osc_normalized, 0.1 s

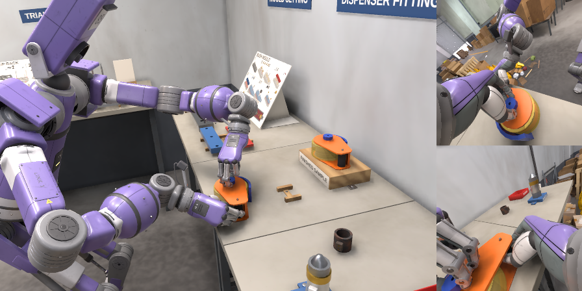R 589 -145 824, 66 52 -55, 62 -78 0, 8, tips 15 30 124, 15 62 125, 7 45 62, -10 43 56. L 571 -56 874, 0 0 -100, 36 93 0, 23, tips 15 -27 124, 24 -65 126, 7 -65 125, -10 -41 57. Camera 606 -928 1390, -6 91 -42, 100 3 -8

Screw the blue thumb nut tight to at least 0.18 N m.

[0.000, 0.000, 0.000, 0.000, 0.000, 0.000, 1.00, 0.000, 0.000, 0.000, 0.000, 0.000, 0.000, 0.000, 0.000, 0.000, 0.000, 0.000, 0.000, -0.004, -0.003, 0.005, -0.002, 0.001, -0.025, 0.83, 0.000, 0.000, 0.000, 0.000, 0.000, 0.000, 0.000, 0.000, 0.000, 0.000, 0.000, 0.000]
